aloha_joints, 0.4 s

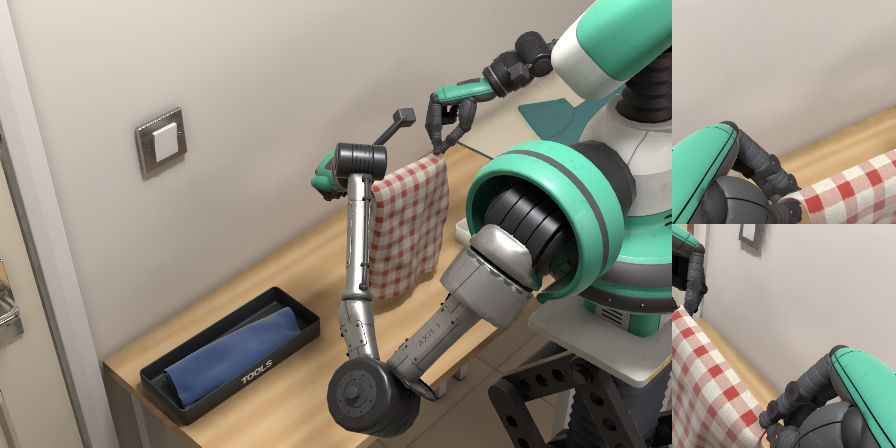R joints 52 64 -56 130 67 -44 37, 411 -55 273, -2 44 -90, 83 51 22, 0, tips 16 41 122, 26 47 125, 5 40 122, -10 43 56, -22 42 51. L joints 14 46 -9 138 50 -80 49, 408 138 277, 1 -43 -90, -100 6 -4, 0, tips 14 -40 125, 22 -50 125, 6 -48 125, -10 -43 56, -22 -42 51. Torso joints 324. Base. Camera -503 1033 1227, 58 -53 -62, -69 -72 -3
[0.246, 0.802, -0.155, 2.408, 0.880, -1.390, 0.860, 0.00, 0.014, -0.040, 0.125, 0.022, -0.050, 0.125, 0.006, -0.048, 0.125, -0.010, -0.043, 0.056, -0.022, -0.042, 0.051, 0.916, 1.117, -0.978, 2.275, 1.176, -0.772, 0.646, 0.00, 0.016, 0.041, 0.122, 0.026, 0.047, 0.125, 0.005, 0.040, 0.122, -0.010, 0.043, 0.056, -0.022, 0.042, 0.051, 0.324, 0.000, 0.000, 0.000]

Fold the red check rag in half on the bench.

[0.403, 0.798, -0.307, 2.400, 0.782, -1.522, 0.892, 0.00, 0.017, -0.062, 0.116, 0.020, -0.039, 0.121, 0.006, -0.040, 0.121, -0.010, -0.043, 0.056, -0.021, -0.042, 0.051, 0.916, 1.087, -0.972, 2.294, 1.052, -0.859, 0.846, 0.00, 0.018, 0.056, 0.115, 0.020, 0.037, 0.120, 0.005, 0.036, 0.119, -0.010, 0.043, 0.055, -0.021, 0.041, 0.051, 0.324, 0.000, 0.000, 0.000]
